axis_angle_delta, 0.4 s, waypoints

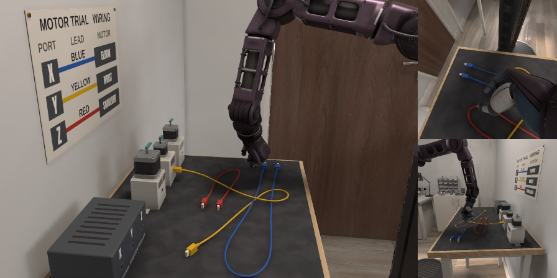R 39 -542 75, -44 -59 -68, -22 80 -55, 12, tips 13 22 105, 13 57 105, 5 36 62, -8 34 55, -18 32 50. Base. Camera 1001 -164 497, -83 -44 -34, -47 88 1

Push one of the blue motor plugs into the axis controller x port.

position: -6.6 5.8 -0.7; rotation: 0.90 0.44 0.01 28.6; thumb: 0.0 0.0 0.0; index: 0.0 0.0 0.0; middle: 0.0 0.0 0.1; ring: 0.0 0.0 -0.1; little: 0.1 0.0 0.0
base: 0.0 0.0 0.0
